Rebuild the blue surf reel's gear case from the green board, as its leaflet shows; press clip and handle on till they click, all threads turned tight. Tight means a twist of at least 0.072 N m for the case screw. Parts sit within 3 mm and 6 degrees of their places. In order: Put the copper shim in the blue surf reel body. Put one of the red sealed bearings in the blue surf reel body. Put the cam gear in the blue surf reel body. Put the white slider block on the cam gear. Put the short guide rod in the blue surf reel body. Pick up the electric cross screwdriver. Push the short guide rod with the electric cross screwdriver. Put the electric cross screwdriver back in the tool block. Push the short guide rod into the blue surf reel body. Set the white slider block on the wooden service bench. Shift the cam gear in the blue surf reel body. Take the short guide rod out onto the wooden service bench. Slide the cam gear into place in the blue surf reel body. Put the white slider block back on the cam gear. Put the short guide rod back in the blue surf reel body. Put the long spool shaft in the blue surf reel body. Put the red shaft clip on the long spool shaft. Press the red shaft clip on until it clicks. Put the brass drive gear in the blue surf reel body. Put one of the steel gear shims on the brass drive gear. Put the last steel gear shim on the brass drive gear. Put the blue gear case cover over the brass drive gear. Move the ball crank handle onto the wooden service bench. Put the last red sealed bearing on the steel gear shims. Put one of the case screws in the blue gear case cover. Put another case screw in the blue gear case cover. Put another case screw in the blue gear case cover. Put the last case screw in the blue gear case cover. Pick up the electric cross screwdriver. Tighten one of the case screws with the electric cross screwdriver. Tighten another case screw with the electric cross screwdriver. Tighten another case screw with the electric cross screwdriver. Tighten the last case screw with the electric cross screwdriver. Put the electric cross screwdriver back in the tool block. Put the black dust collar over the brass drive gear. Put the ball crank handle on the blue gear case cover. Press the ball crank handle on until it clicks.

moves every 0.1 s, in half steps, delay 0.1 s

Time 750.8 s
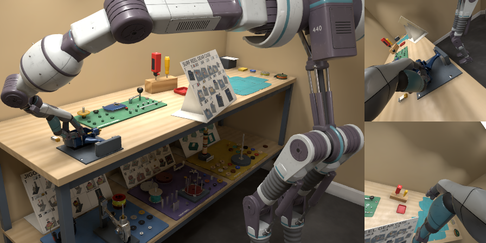C521 R540503693500600500456500590119t521486652i530630654m506630655e645497718 L396636531503600503436504423000t545404618i541363650m507450580e463520496

Li500498499
L498502502
L498502502
hold
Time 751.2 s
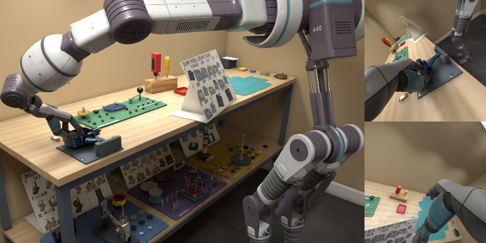C521 R540503693500600500456500590119t521486652i530630654m506630655e645497718 L395636531502600502436503423000t545404618i541362649m507450580e463521497

Li499500500
Li499501500
hold
Li499502500
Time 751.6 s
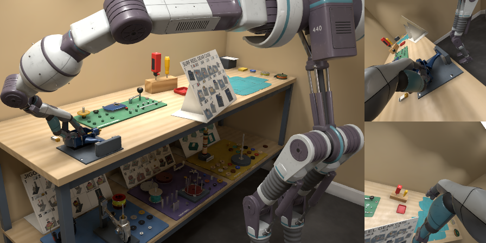C521 R540503693500600500456500590119t521486652i530630654m506630655e645497718 L395636532502600502436503423000t545404618i541361649m507450580e463521497

Li499504501
Li499505501
Li500502501
Li501499500
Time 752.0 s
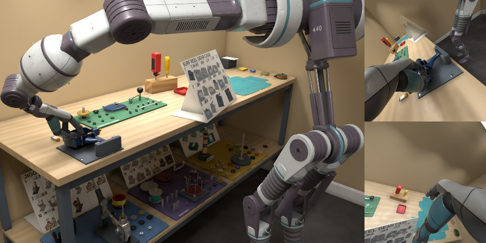C521 R540503693500600500456500590119t521486652i530630654m506630655e645497718 L395636532502600502436503423000t545404618i539365650m507450580e463521497

hold
hold
L498498500
L498494500
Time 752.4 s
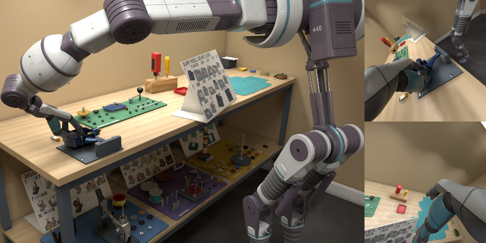C521 R540503693500600500456500590119t521486652i530630654m506630655e645497718 L395636532502600502436503423000t545404618i540364650m507450580e463521497

L500492500
L500492500
L500494502
L500492500496500503500
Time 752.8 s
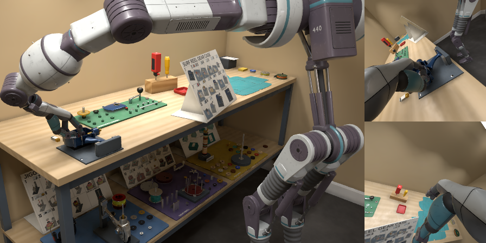C521 R540503693500600500456500590119t521486652i530630654m506630655e645497718 L395635532502600502436503423000t545404618i540364650m507450580e463520496

L500488498494500503500
L497486496494500503500
L496486499494500503500
L495488495494500503500
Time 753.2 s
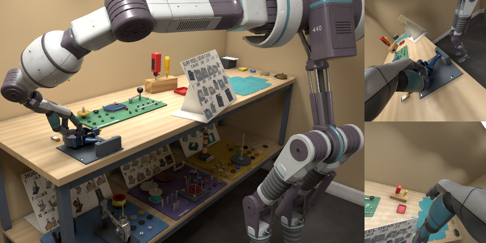C521 R540503693500600500456500590119t521486652i530630654m506630655e645497718 L395632531500600499436500423000t545404618i540364650m507450580e465519494

L493488493494500503500
L493492493494500503500
L493494493494500503500
L495496495
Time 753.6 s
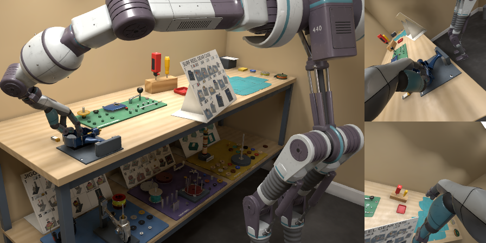C521 R540503693500600500456500590119t521486652i530630654m506630655e645497718 L393630530498600495436495423000t545404618i540364650m507450580e466518493

L497498496
L498500498
hold
L500500500
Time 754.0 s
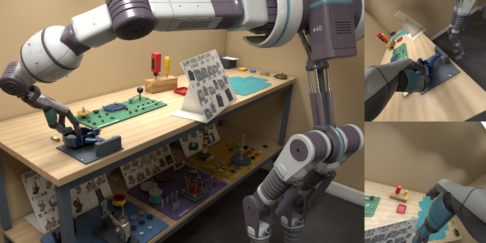C521 R540503693500600500456500590119t521486652i530630654m506630655e645497718 L392629529497600494436493424000t545404618i540364650m507450580e466518493

hold
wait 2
L502500498500498502500
L503502495
L505502493501498504500
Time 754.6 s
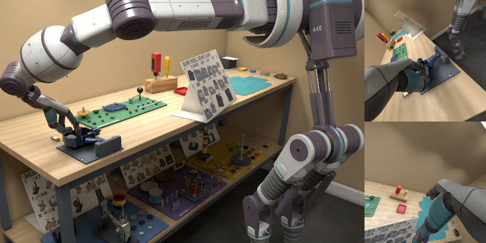C521 R540503693500600500456500590119t521486652i530630654m506630655e645497718 L392630529497600494436493423000t545404618i540364650m507450580e466517492

L505504493501496504500
L505506493503496504500
L505510493503498504500
L503512493503498506500
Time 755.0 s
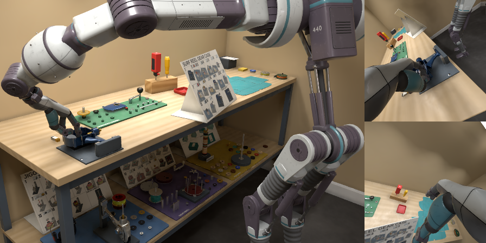C521 R540503693500600500456500590119t521486652i530630654m506630655e645497718 L393630528494600495438492422000t545404618i540364650m507450580e467516490

L504512497
L504510499501498504500
L502508500500498502500
L502504498500498502500
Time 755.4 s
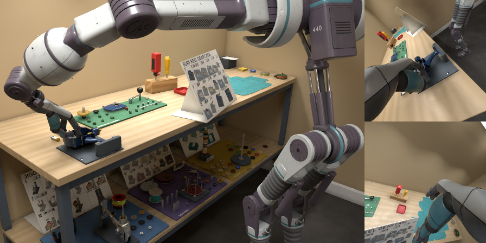C521 R540503693500600500456500590119t521486652i530630654m506630655e645497718 L394633527491600496440491421000t545404618i540364650m507450580e468516488

L500504498
hold
hold
hold
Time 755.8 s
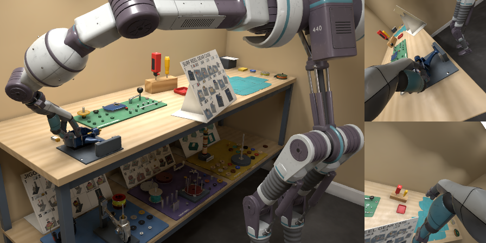C521 R540503693500600500456500590119t521486652i530630654m506630655e645497718 L394634527491599496441491420000t545404618i540363649m507450580e469516488

hold
hold
Li500501500
hold
hold
hold
L502502500i501501501
hold
hold
hold
Li502501500
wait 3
L502500502
hold
Li501500500
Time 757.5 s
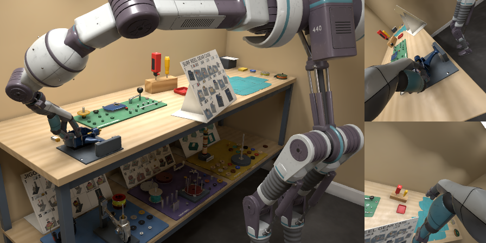C521 R540503693500600500456500590119t521486652i530630654m506630655e645497718 L394634527491599496441491420000t545404618i540365650m507450580e469516488

Li501499500
hold
hold
hold
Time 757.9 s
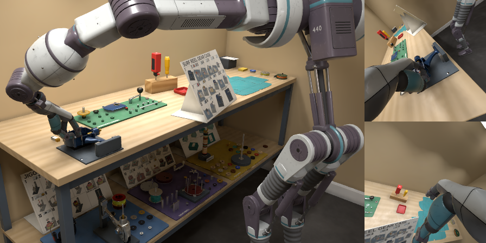C521 R540503693500600500456500590119t521486652i530630654m506630655e645497718 L394634527491599496441491420000t545404618i540364650m507450580e469516488

hold
Li501499499
hold
L502500502
hold
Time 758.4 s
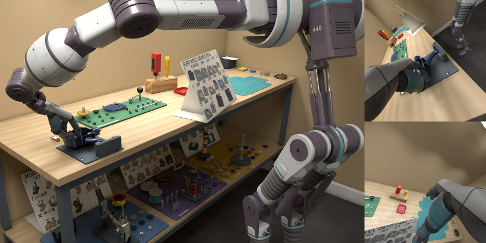C521 R540503693500600500456500590119t521486652i530630654m506630655e645497718 L394634527491599496441491420000t545404618i540364650m507450580e469516488

hold
hold
hold
hold
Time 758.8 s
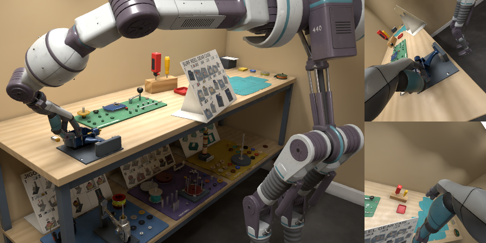C521 R540503693500600500456500590119t521486652i530630654m506630655e645497718 L395634527491599496441491420000t545404618i540364649m507450580e469515488

hold
hold
Li502499500
hold
hold
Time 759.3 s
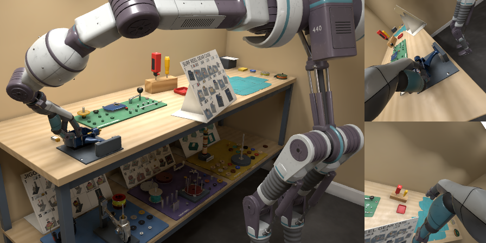C521 R540503693500600500456500590119t521486652i530630654m506630655e645497718 L395634527491599496441491420000t545404618i540364649m507450580e469515488

L502500502
hold
hold
hold
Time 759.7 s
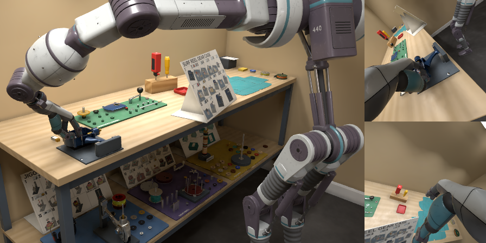C521 R540503693500600500456500590119t521486652i530630654m506630655e645497718 L395634528491599496441491420000t545404618i541364650m507450580e469515487

Li501499499
hold
hold
hold
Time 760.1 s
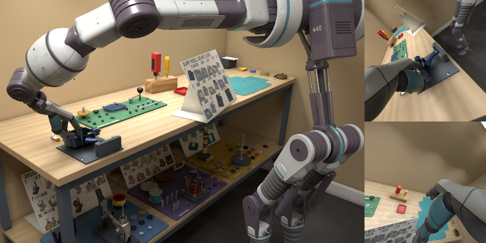C521 R540503693500600500456500590119t521486652i530630654m506630655e645497718 L395634528491599496441491420000t545404618i540364649m507450580e469515487

L502500502
hold
hold
L500500500i501500500
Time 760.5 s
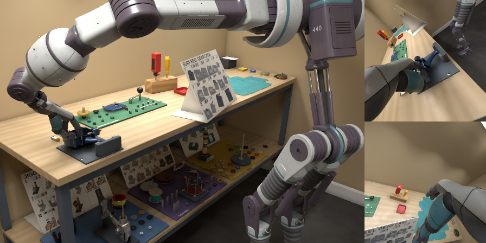C521 R540503693500600500456500590119t521486652i530630654m506630655e645497718 L395634528491599496441491420000t545404618i540364649m507450580e469515487

L498500500500502498500
L496502503
L497502505497502496500
L497500505i500500501
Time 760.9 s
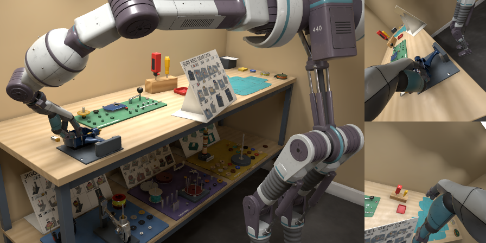C521 R540503693500600500456500590119t521486652i530630654m506630655e645497718 L395634528492600495440491420000t545404618i541364649m507450580e468516489

L495500505497502496500
L494502503497502496500i499500500
L496502503i499499500
L498500500498500498500i499499499
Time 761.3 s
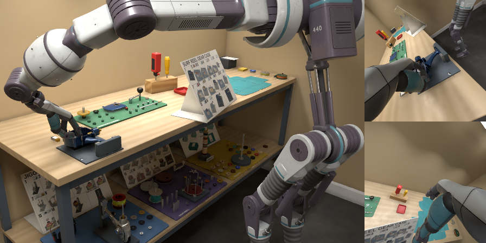C521 R540503693500600500456500590119t521486652i530630654m506630655e645497718 L394634529494600494439492421000t545404618i541363650m507450580e466517491

Li499501500
hold
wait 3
L500498500
L500496500502500498500
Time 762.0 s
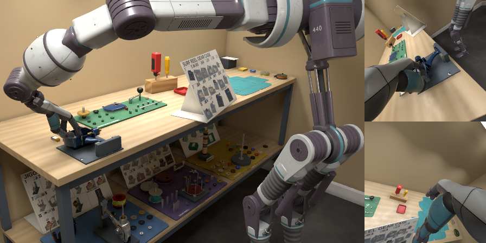C521 R540503693500600500456500590119t521486652i530630654m506630655e645497718 L394634529495600493439491421000t545404618i540364650m507450580e466517492

L500494502503500495500
L503494504503502495500
L505496503503502493500
L505498503503502493500
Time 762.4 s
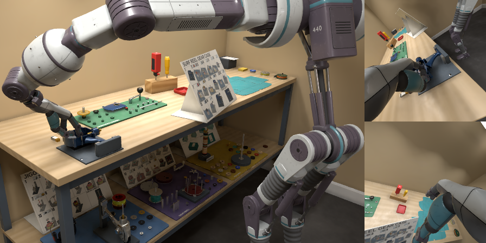C521 R540503693500600500456500590119t521486652i530630654m506630655e645497718 L394633529497600495438494422000t545404618i540364650m507450580e466518493

L507502503503502493500
L507506503503502493500
L507508503505502493500
L503508504503502495500
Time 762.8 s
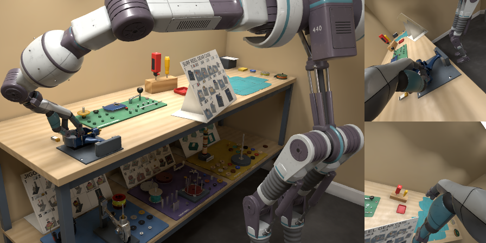C521 R540503693500600500456500590119t521486652i530630654m506630655e645497718 L396633530502600497437499422000t545404618i540364650m507450580e464519495

L502508502501502496500
L502506500501500496500
L500506500
L500504500
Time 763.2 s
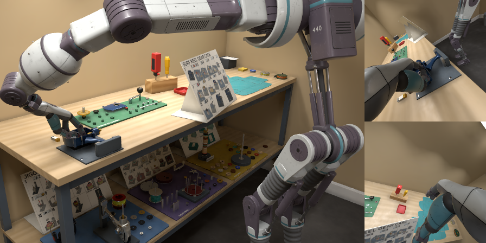C521 R540503693500600500456500590119t521486652i530630654m506630655e645497718 L396635531506600499436503423000t545404618i540364650m507450580e463520498

L500504500
hold
hold
hold
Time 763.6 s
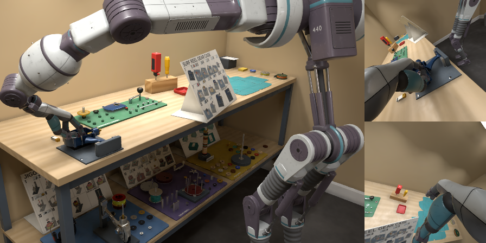C521 R540503693500600500456500590119t521486652i530630654m506630655e645497718 L396636531506600499436503423000t545404618i540364650m507450580e462521498

hold
hold
hold
L500502500
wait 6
L500502500
hold
hold
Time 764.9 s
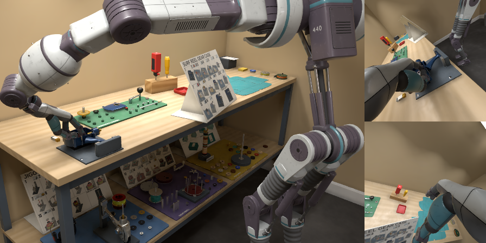C521 R540503693500600500456500590119t521486652i530630654m506630655e645497718 L396636531506600499436503423000t545404618i540364649m507450580e462521499

hold
hold
Li501500500
hold
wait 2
